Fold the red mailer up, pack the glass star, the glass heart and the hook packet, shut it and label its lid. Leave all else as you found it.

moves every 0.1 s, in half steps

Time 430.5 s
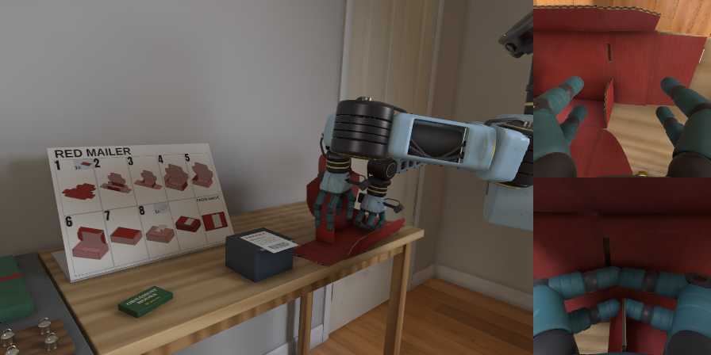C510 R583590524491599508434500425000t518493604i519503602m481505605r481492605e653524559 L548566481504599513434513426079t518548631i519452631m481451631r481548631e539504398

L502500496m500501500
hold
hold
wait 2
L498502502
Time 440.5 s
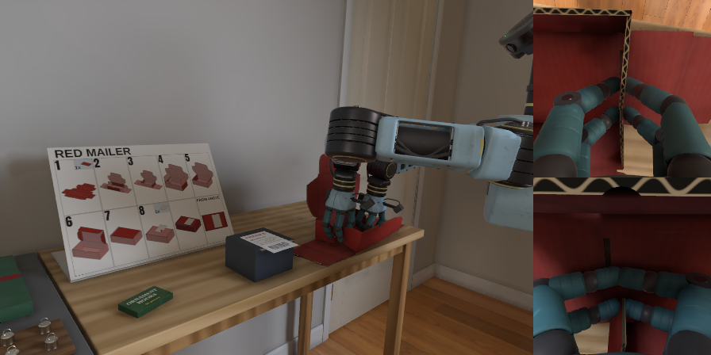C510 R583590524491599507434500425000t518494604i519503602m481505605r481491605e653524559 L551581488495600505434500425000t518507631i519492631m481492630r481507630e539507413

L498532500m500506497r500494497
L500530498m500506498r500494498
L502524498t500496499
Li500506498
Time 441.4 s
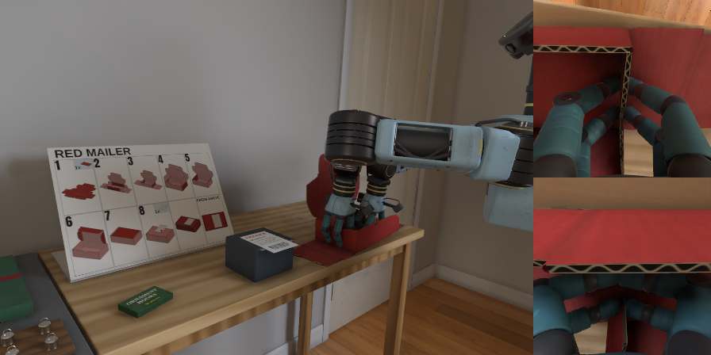C510 R582589523489599506434497425000t518492605i519504602m481506606r481491606e653524559 L551584489494600506434500425000t518507631i519492630m481492631r481507631e539508413

R457444483486496529500t500488503i500519506m500516503r500486503
R451462488488496523500t500487503i500516505m500517503r500486503
R447482492t500493502m500510502r500489502
R451494494t500496501m500504501r500493501
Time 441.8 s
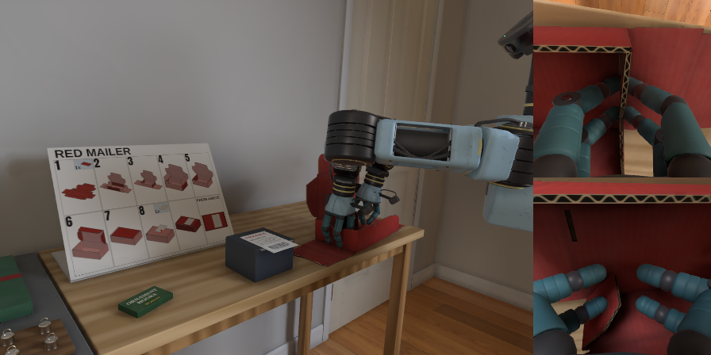C510 R574582521476597499437483424028t518478609i519521608m481523609r481476609e653523559 L551584489494600506434500425000t518507631i519492630m481492631r481507631e539508413

R462498497t500499500
R476500500
R490494499r500498500
R502462502
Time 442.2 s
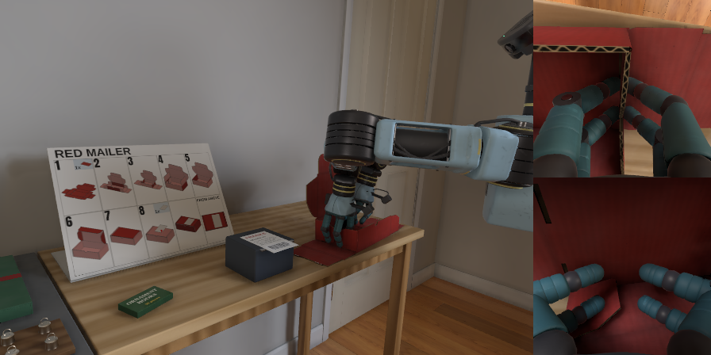C510 R569582520476597498437483424030t518477609i519523609m481523609r481475610e650523557 L551584489494600506434500425000t518507631i519492630m481492631r481507631e539508413

R518428505t500497501i500503501m500503501r500496500e513464511
R550422520496500494500r500496501e540460523
R585438535493500487500t500496502i500504502m500504502r500494502
R608456549488498481500t500497503i500504503m500503503r500495503
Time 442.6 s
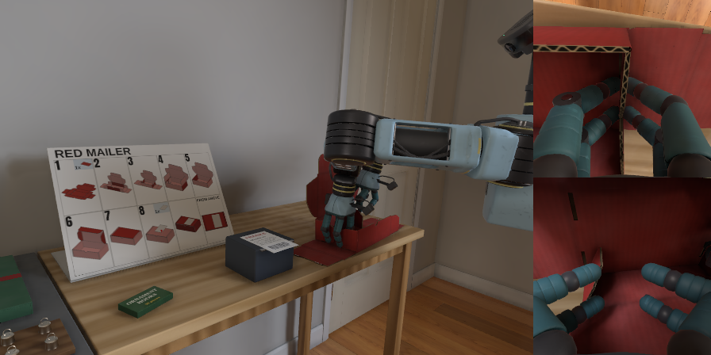C510 R575571523477597497436483425035t518474610i519525610m481526610r481474610e655518560 L551584488494600506434500425000t518507630i519492630m481492631r481507631e539508413

R621464553486498477500t500497503i500504503m500503503r500496503
R626470546486498477500t500492506i500508507m500508506r500493506
R631478532486500475500i500508506m500507506r500493505
R633488511486500475500t500492509i500510510m500510510r500490510
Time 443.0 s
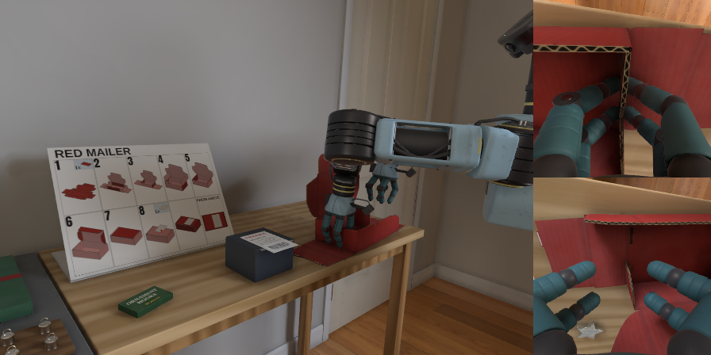C510 R592566530487599491435484425046t519469615i519531615m481530614r481469615e672516565 L551584488494600506434500425000t518507631i519492630m481492631r481507631e539508413

R634500491486500475500t500494506i500507507m500507507r500493507
R633508479486500475500t500493512i500509513m500510513r500491513
R628522476486500475500t500494508i500505508m500506508r500495508
R601554478486500475500t500494508i500508508m500508508r500492508e562508493
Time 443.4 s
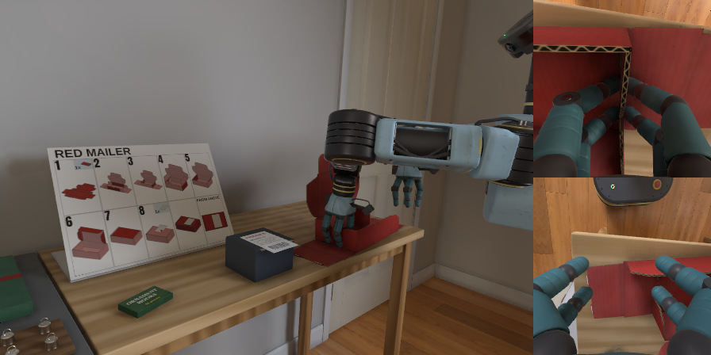C510 R614566529498599483433487427066t519460626i519541626m481541626r481459626e688516565 L551584489494600506434500425000t518507631i519492630m481492631r481507631e539508413

R565584485486498477500t500494504m500506504
R518578501495498492500t500495502i500505502m500504502
R483552517507500509500
R462524527518502527500i500501500r500499500
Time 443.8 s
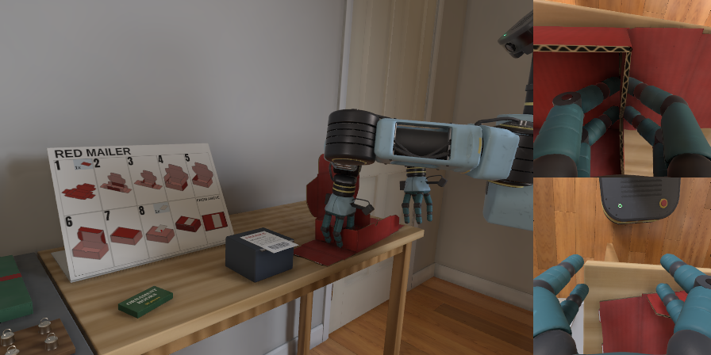C510 R623577528506597479433488427079t519452631i519548631m481548631r481452631e692519564 L551584489494600505434500425000t518507631i519492630m481492631r481507631e539508413

R454510528523502532500
R443502519518500527500
R432496503
R419494470
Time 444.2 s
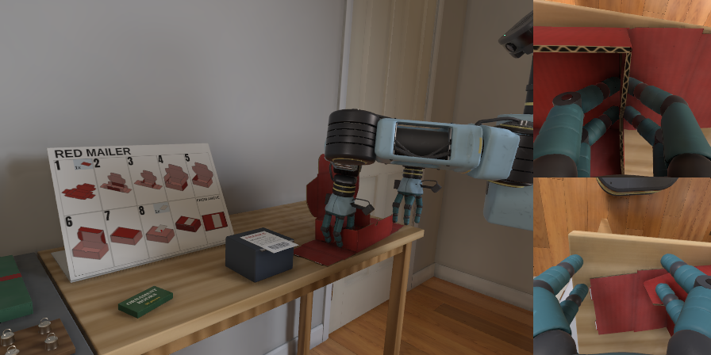C510 R615579532492599488434486426080t519452631i519548631m481547631r481452631e690520565 L551584489494600505434500425000t518507631i519492630m481492631r481507631e539508414

R411496437e386510503
R413496417m500502500
R425496414m500504500
R451496434m500505500
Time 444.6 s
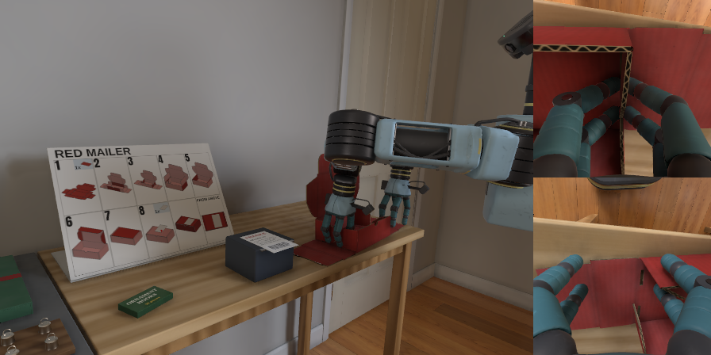C510 R602578523491599489434486426080t519452631i519548631m481545631r481452631e672521564 L551584489494600505434500425000t518507631i519492630m481492631r481507631e539508413

R475498458m500505500
hold
R499494492
R502464500m500502499
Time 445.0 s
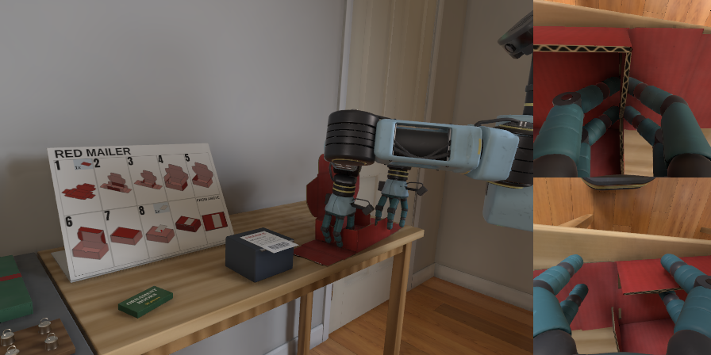C510 R598578516491599489434486426080t519452631i519548631m481549632r481452631e667522563 L551584489494600505434500425000t518507630i519492630m481492631r481507631e539508413

R503432512t500504499i500496499m500498499r500505499
R506424546500500502500m500496499
R508436580498500504500t500505496i500494496m500493497r500505497
R515460607491500509500t500506492i500494492m500494497r500506492
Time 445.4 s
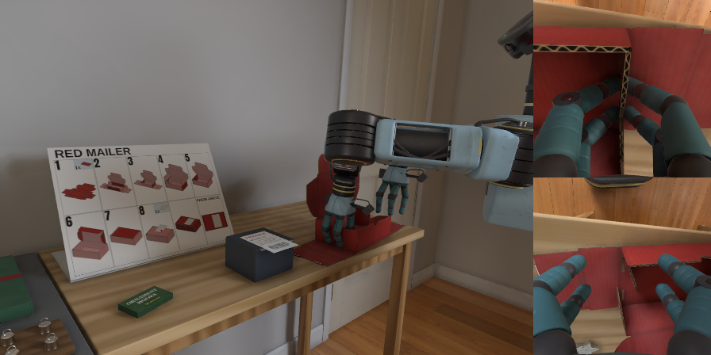C510 R598568520490599489435485426073t519456630i519545630m481547631r481456630e671518565 L551584488494600506434500425000t518507630i519492630m481492631r481507631e539508413

R520482619485500511500t500505491i500494491m500493491r500505491
R529512616481500516500t500505491i500495491m500494491r500505491e602500500
R533540610481500518500t500506493i500491490m500487485r500512487
R535570591483500515500t500507494i500494494m500494493r500506494
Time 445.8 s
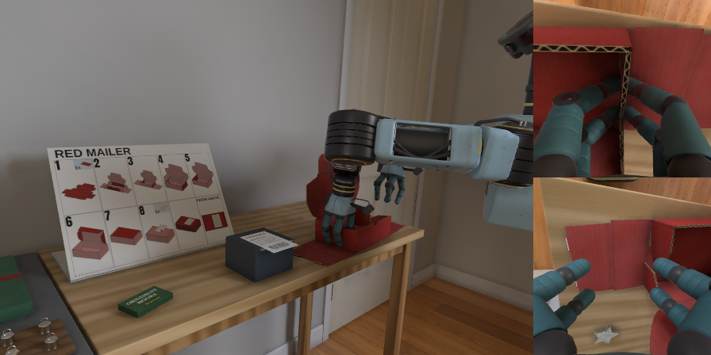C510 R602567540482596479437473428057t519463619i519536620m481537621r481464620e687518565 L551584489494600506434500425000t518507630i519492630m481492631r481507631e539508413

R530582572487502513500t500508494i500493494m500494494r500506494
R519566543493502509500t500506495i500495495m500495495r500504496
R510538521t500503499i500494498m500493497r500506497
Rt500502498i500498497m500497497r500503497
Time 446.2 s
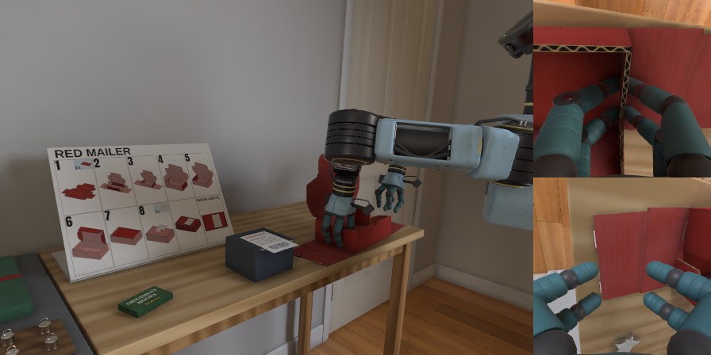C510 R606578549476593473438464430041t519471613i519529613m481529614r481471613e695520564 L551584489494600505434500425000t518507630i519492630m481492631r481507631e539508413

R500502500500500500500t500505498i500493498m500494498r500507498
R500500498t500499500i500501500m500501500r500499500
Rt500503499i500495498m500495498r500505498
Rt500498500i500503500m500502500r500497500
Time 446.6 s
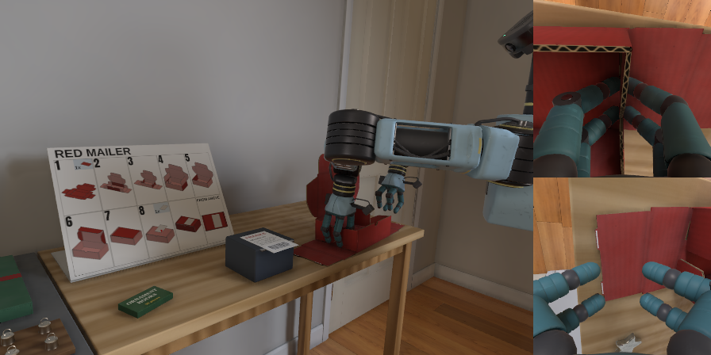C510 R606578550476593473438464430035t519474612i519525612m481525612r481475612e695521564 L551584489494600505434500425000t518507630i519492630m481492631r481507631e539508413

R498512498
R496532496
R496548496
R496550494
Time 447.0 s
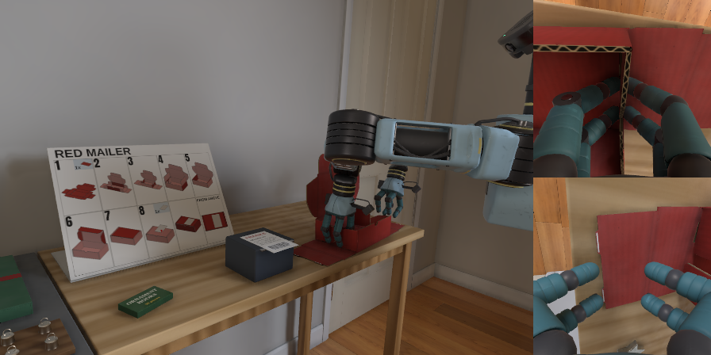C510 R605583549476593473438464430039t519472612i519528612m481527612r481473612e694522564 L551584489494600505434500425000t518507630i519492630m481492631r481507631e539508413

R495536492
R491520489
R489508487
R487500487
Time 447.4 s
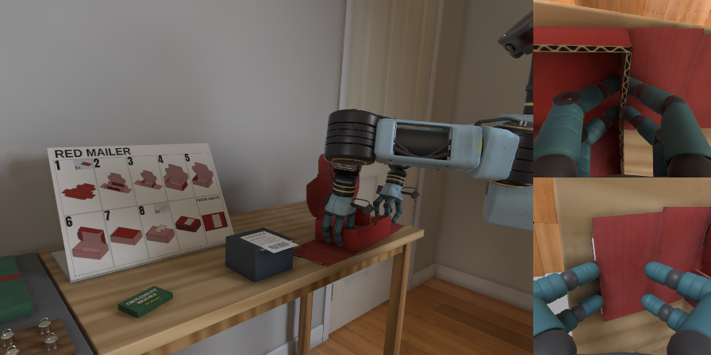C510 R604587548476593473438464430039t519472612i519528612m481527612r481472612e693524564 L551584489494600505434500425000t518507630i519492630m481492631r481507631e539508413

R489496489
R493490493
R493486493
R493480493
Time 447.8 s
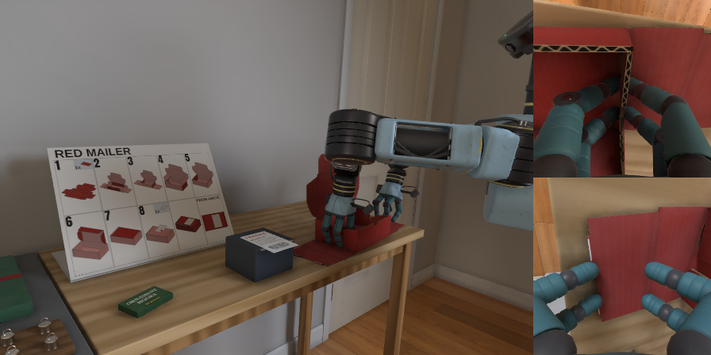C510 R604586547476593473438464430040t519471613i519528612m481527612r481471613e692524564 L551584489494600505434500425000t518507631i519492630m481492631r481507631e539508414

R493476491
R491472489r500502499
R487468485t500502499i500497499m500498499r500503499
R484466481t500504499i500494498m500495498r500506498
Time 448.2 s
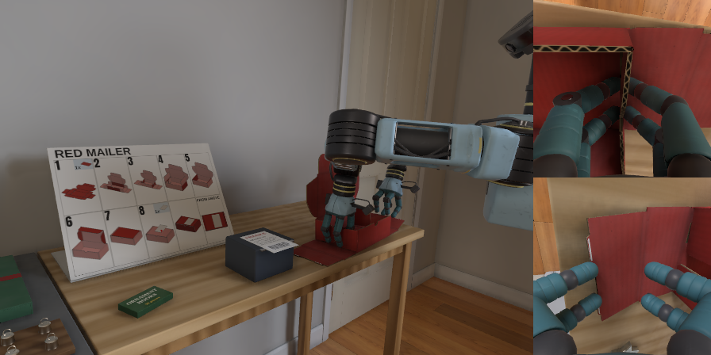C510 R603581547476594474438465430040t519471613i519527612m481527612r481471613e692523564 L551584489494600505434500425000t518507631i519493630m481492631r481507631e539508413

R480466478t500505498i500493497m500493497r500508497
R478468474i500495498m500495498
R478474474i500499500m500498500r500507497
R482480479t500498500i500506502m500506502r500497500
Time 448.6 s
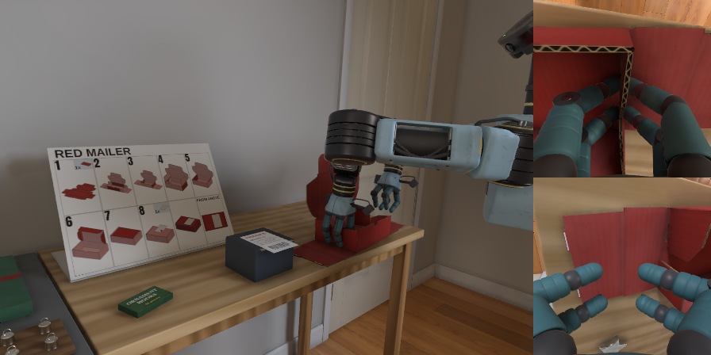C510 R600576543476593473438464430030t519476611i519522610m481522610r481478610e689522564 L551584488494600506434500425000t518507631i519492630m481492631r481507631e539508413

R491480489
R500478500t500497501
R515488517496500504500t500492506i500509506m500509506r500491506
R533508535491500509500
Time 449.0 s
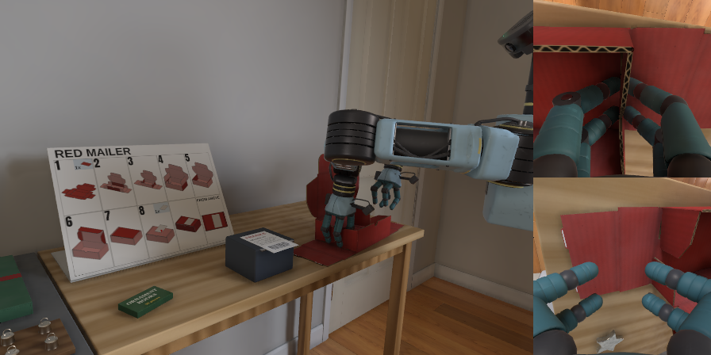C510 R600573543475593472438463430045t519469615i519530614m481530614r481470614e689521565 L551584489494600506434500425000t518507631i519492630m481492631r481507631e539508413

R535524537483500515500t500490510i500512513m500512513r500487513
R522530524476500520500t500485515i500512515m500512515r500488515
R498522496476500522500e524502494
R471512468481500518500t500492508i500508508m500509508r500492508e496504500
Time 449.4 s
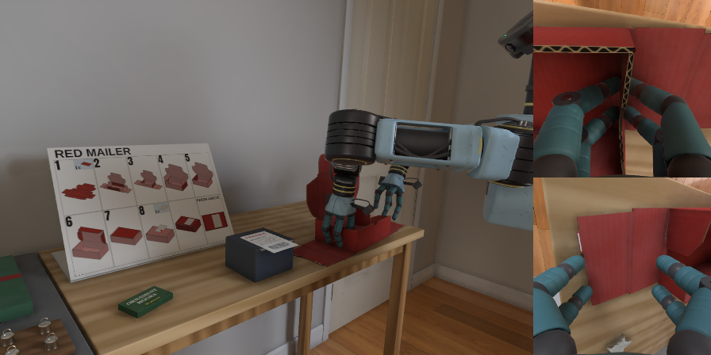C510 R603577546466586461443448436073t519453630i519543629m481543629r481457628e697522563 L551584489494600506434500425000t518507631i519493630m481492631r481507631e539508413

R460490457489502511500t500497502i500506503m500506503r500494503e480506504
R465464461r500496502e480498506
R473442468
R476430472
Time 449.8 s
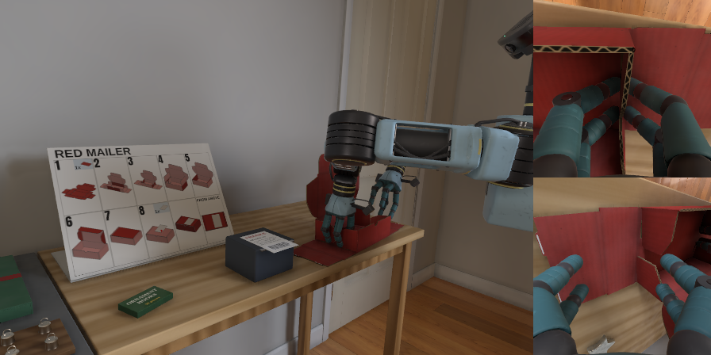C510 R598572540463583459445444438080t519452631i519547631m481547631r481452631e695522564 L551584489494600506434500425000t518507631i519493630m481492631r481507631e539509413

R478436474498500502500
R483452483494500504500
R496486494493498507500
R507524507491498509500
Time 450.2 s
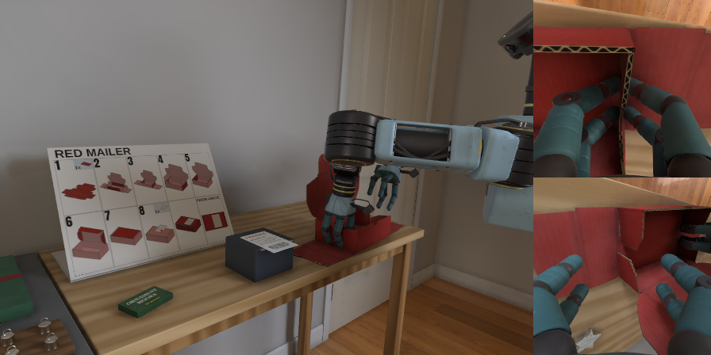C510 R595565538461581456446441440080t519452631i519548631m481548631r481452631e693520564 L551584489494600506434500425000t518507631i519493630m481492631r481507631e539509413

R509556509491500509500
R502570500491500509500
R493552491
R489512485500500500500
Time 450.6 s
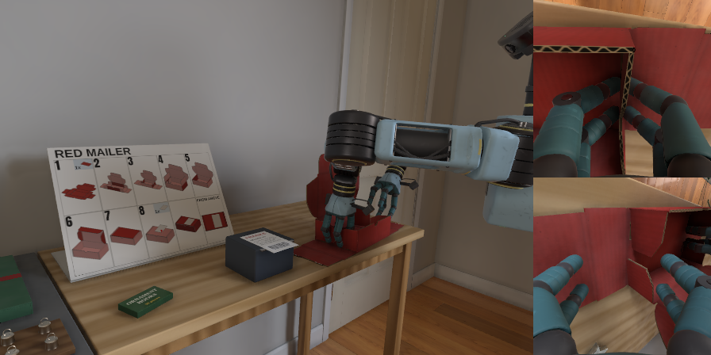C510 R595574538458577452449436442080t519452631i519548631m481548631r481452631e695523563 L551584489494600506434500425000t518507631i519493630m481492631r481507631e539509413

R482472481509500493500
R472446470517500485500
R458440453526500478500
R445444438532500469500
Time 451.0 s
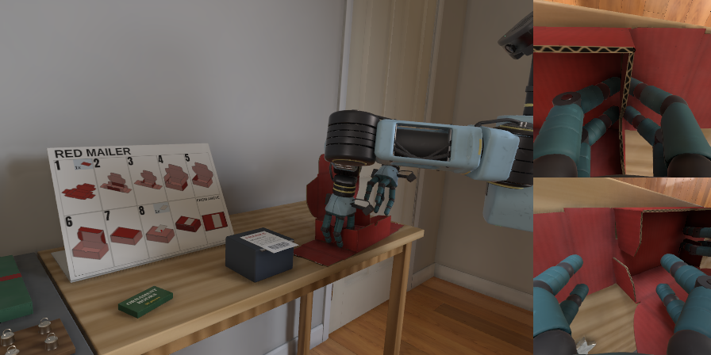C510 R591567533465585460444447437080t519452631i519548631m481548631r481452631e688522565 L551584489494600506434500425000t518507631i519493630m481492631r481507631e539509413

R438458431539500465500e354464500
R434476427543500462500e332458483
R438494431545502462500e337456469
R447510440541502467500
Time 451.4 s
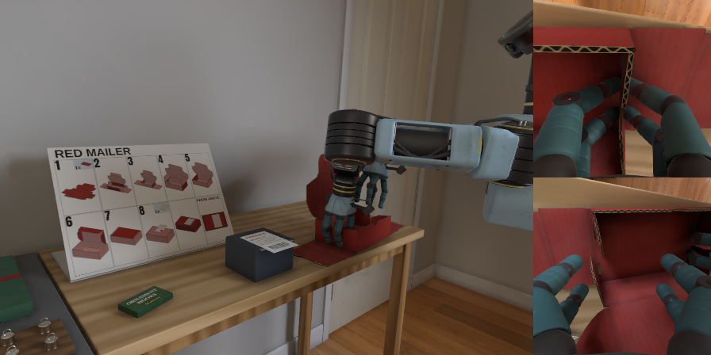C510 R581564522484597481435476428080t519452631i519548631m481548631r481452631e663516563 L551584489494600506434500425000t518507631i519493630m481492631r481507631e539508413

R460518453534500473500
R473524468523500482500
R484526481513500489500 L500510496
R493524493 L498502498
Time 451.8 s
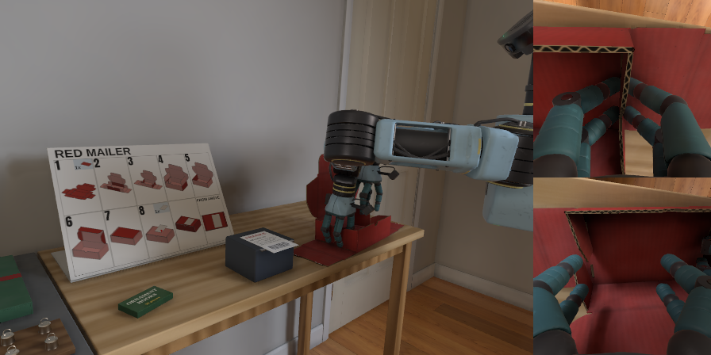C510 R577567517495600494434492426080t519452631i519548631m481548631r481452631e648514557 L551584489494600506434500425000t518507631i519492630m481492631r481507631e539508413

R498518498 L496496498500502502500
hold
hold
Lt500496498i500507497
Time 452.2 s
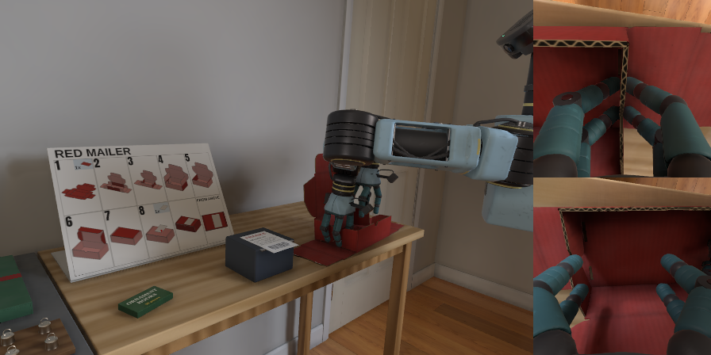C510 R577569517495600495434493426080t519452631i519548631m481548631r481452631e647514556 L551583488493600506433500426000t518507631i519492631m481492631r481507631e539508413

Lm500506498
hold
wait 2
R504500500
hold
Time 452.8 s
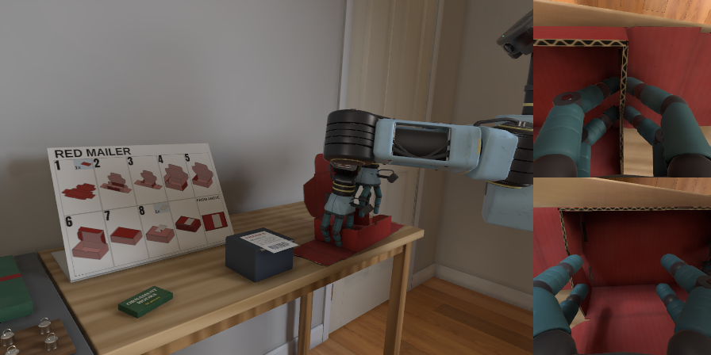C510 R577569517495600495434493426080t519452631i519548631m481548631r481452631e647514556 L550583488493600506433500426000t519507631i519492631m481492631r481507631e539508413

hold
hold
R530484524t500505498i500494497m500494497r500505498
R558470550t500509492i500494495m500489489r500509491
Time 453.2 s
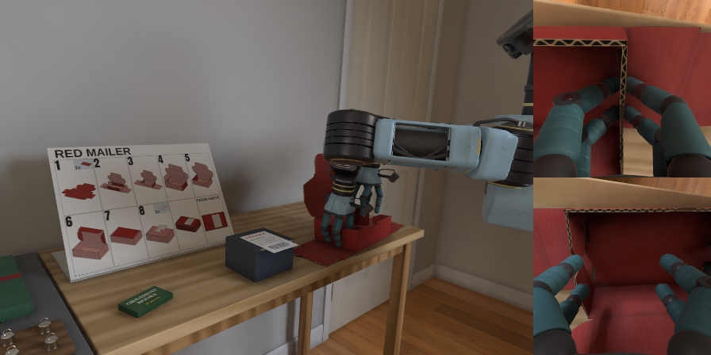C510 R579568519495600495434493426075t519454630i519545630m481545630r481454631e648514557 L550583488493600506433500426000t519507631i519492631m481492631r481507631e539508413

R582464574493500507500t500510490i500492492m500493492r500511487
R593470583487500511500t500512487i500485485m500486485r500514485
R593486589481500516500t500508494i500492496m500495498r500506497e651506536 L500506500
R590504591479500518500t500507498i500487496m500487496r500510499e654508522 L498512500
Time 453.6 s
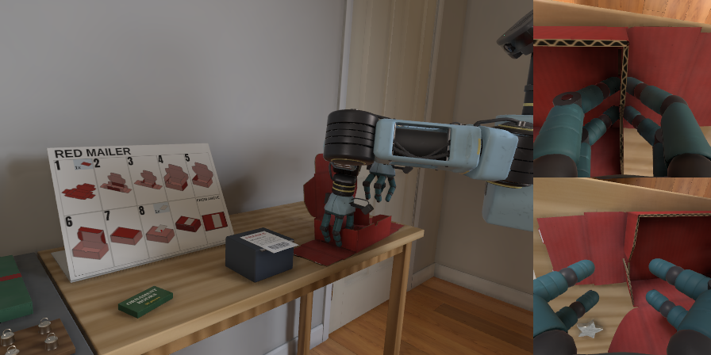C510 R593564532488599488434483426049t519467618i519533620m481533619r481467619e668514564 L550583488493600506433500426000t519507631i519492631m481492631r481507631e539508413

R580530592477500518500t500505494i500496494m500495494r500505494 L498516498
R569552589477500518500t500504494i500498494m500497494r500503494 L498518498
R554576576481500516500i500500494m500500495r500501494
R539590559487500513500t500501499i500499499m500498499r500501499
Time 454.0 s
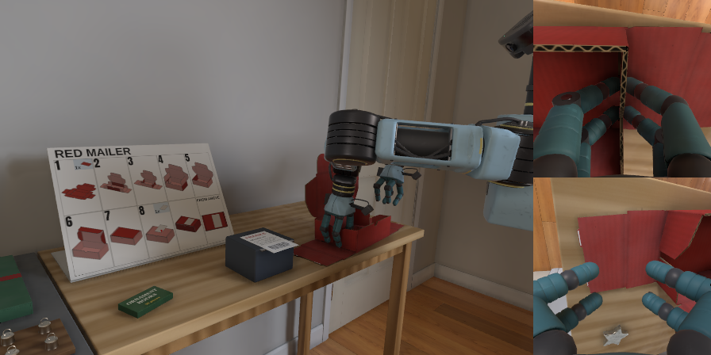C510 R603572546478595476437467429041t519472612i519529614m481529614r481472614e690517565 L550584488493600506433500426000t518507630i519492630m481492631r481507631e539508413

R521586534t500507497i500488495m500488495r500511495
R509574515t500502499i500498499m500498499r500502499 L498518498
R500556502t500505497i500493496m500494496r500507496
R498542496t500496501i500505500m500506500r500495500
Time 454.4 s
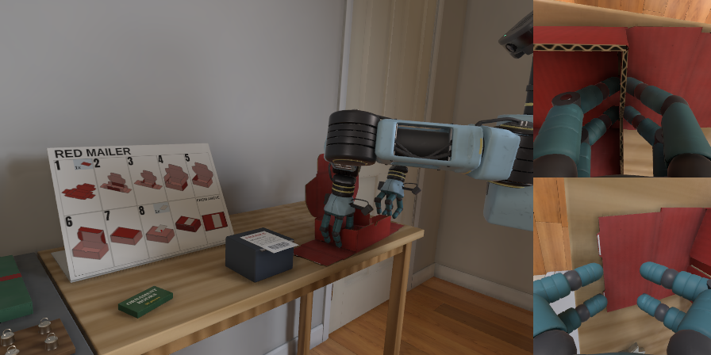C510 R605584549476593474438464430031t519476610i519523612m481522611r481477611e694521564 L550584488494600506433500426000t518507630i519492630m481492631r481507631e539509413

R496526496
R498514496
R498504498500500500500
hold
hold
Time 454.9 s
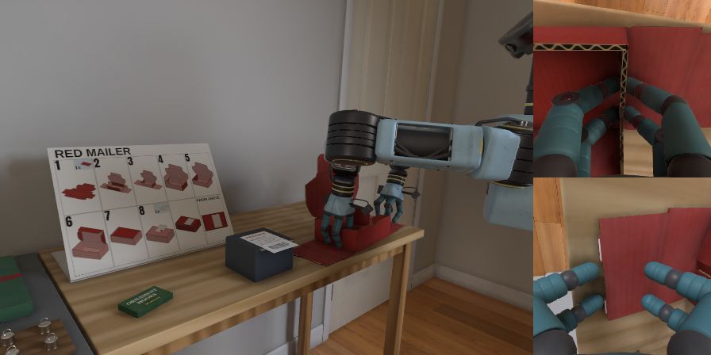C510 R605587549476593474438464430039t519472612i519528612m481527612r481473612e693522564 L550584488494600506433500426000t518507630i519492630m481492631r481507631e539509413

hold
hold
hold
R496500498
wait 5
R498500498
R498502498
hold
R498504498
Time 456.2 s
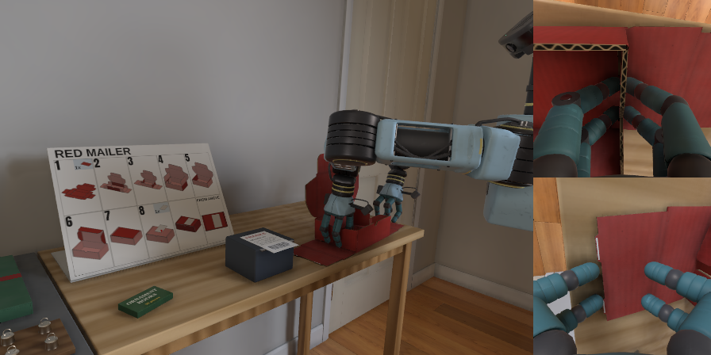C510 R604587549476593474438464430039t519473612i519528612m481527612r481473612e693522564 L550584488494600506433500426000t518507630i519492630m481492631r481507631e539509413

hold
R498504498
R498500498 L498500498500500500500
Rt500499501
Rr500499501
hold
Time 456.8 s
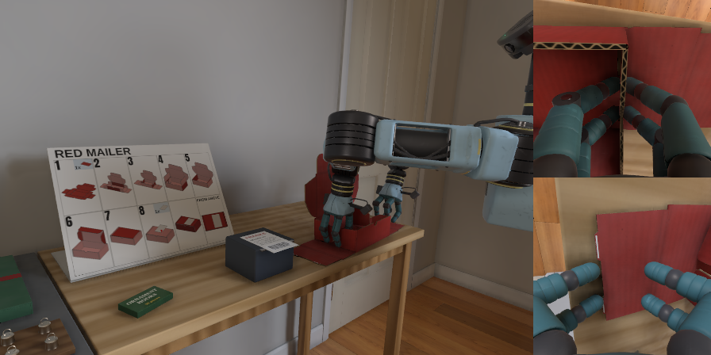C510 R604587549476594474438465430039t519473612i519528612m481527612r481473612e693522564 L550584489494600505433500426000t518507631i519492630m481492631r481507631e539509413

R502500498 L502502498
Rt500499501
hold
L502508498
R502500496498502500500 L504516498
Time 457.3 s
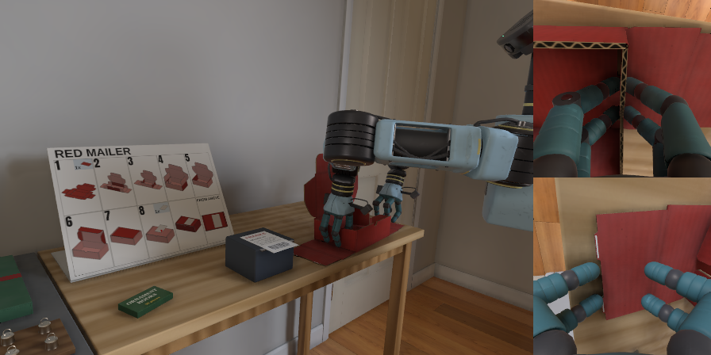C510 R604587549476593474438465430039t519473612i519528612m481527612r481472612e693522564 L550584489494600506433500426000t518507631i519492630m481492631r481507631e539508413

R502500494 L504522496
R497502490 L504522496
R493502491t500499500
R491502491
